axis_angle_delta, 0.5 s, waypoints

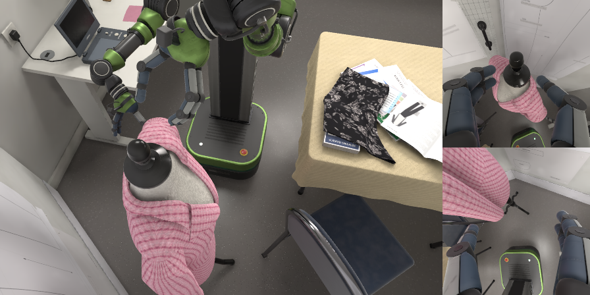R 537 -246 946, 50 19 -85, -5 -97 -25, 126, tips 0 -75 146, 12 74 147, -12 74 147. L 759 30 1476, 69 -29 -66, -39 -92 0, 68, tips 0 43 146, 12 -42 146, -12 -42 146. Camera 1063 214 1921, -48 -12 -87, -22 98 -1

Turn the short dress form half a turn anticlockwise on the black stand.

right rotation: -0.47 -0.88 0.06 0.1
left position: 2.2 -0.6 -1.8; rotation: 0.01 0.03 -1.00 3.4; gripper: 6.1; thumb: 0.0 -0.6 0.0; index: 0.0 0.5 0.0; middle: 0.0 0.5 0.0
